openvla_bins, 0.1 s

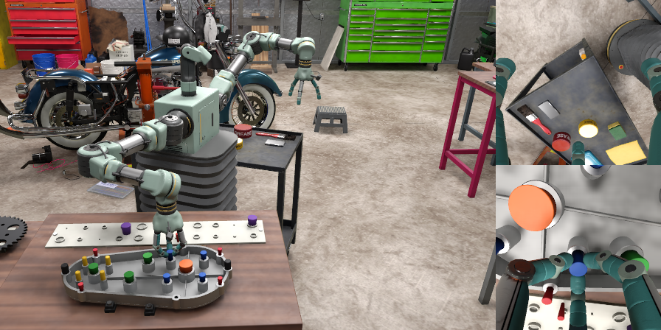R -245 271 1392, -2 91 42, -96 -14 26, 16, tips 0 -15 146, 13 7 147, -15 8 146. L 265 -328 2146, -2 91 42, -33 40 -86, 142, tips 0 82 147, 71 -41 147, -71 -41 147. Base. Camera 1909, 1 -91 -42

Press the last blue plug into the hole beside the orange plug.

128 130 129 128 128 128 0 128 128 128 127 127 128 129 127 127 128 128 128 128 128 128 255 128 128 128 128 128 128 128 128 128 128 128 128
